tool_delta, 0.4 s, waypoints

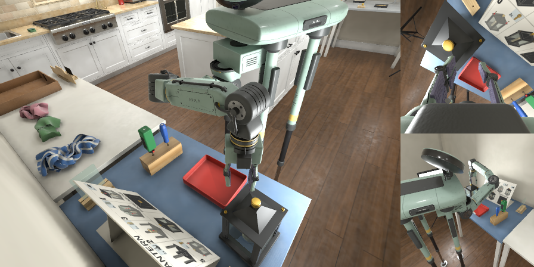R 75 480 342, -1 100 -4, -100 -1 8, 50. Base. Camera 1505, -5 66 75, 100 7 0

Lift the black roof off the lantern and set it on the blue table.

R539457502501495489500 B500500500
